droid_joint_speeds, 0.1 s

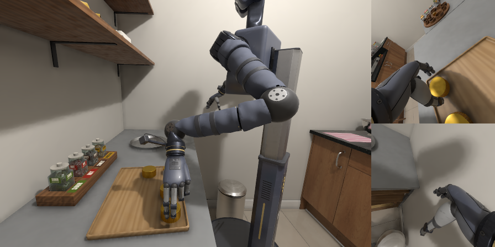R joints 102 85 -129 125 39 -44 63, 441 -360 221, 0 0 -100, 100 0 0, 96, tips 15 -12 123, 21 106 124, 4 106 125, -13 107 122, -28 104 102. L joints -54 23 33 114 9 -91 120, 51 555 55, 0 0 -100, 69 -72 0, 72, tips 16 -3 125, 24 -90 126, 7 -90 126, -10 -40 66, -21 -39 59. Torso joints 882. Base. Camera -249 866 395, 61 -76 -22, -78 -63 2

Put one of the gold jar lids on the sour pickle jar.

[0.00, 0.01, 0.00, 0.00, 0.00, 0.00, -0.01, 0.00, 0.000, 0.000, 0.000, 0.000, 0.000, 0.000, 0.000, 0.000, 0.000, 0.000, 0.000, 0.000, 0.000, 0.000, 0.000, 0.11, -0.03, -0.11, -0.20, -0.10, 0.13, 0.02, 0.32, -0.009, -0.015, 0.000, 0.000, 0.018, 0.000, 0.000, 0.026, 0.000, 0.000, 0.000, 0.000, 0.000, 0.000, 0.000, 0.001, 0.000, 0.000, 0.00]
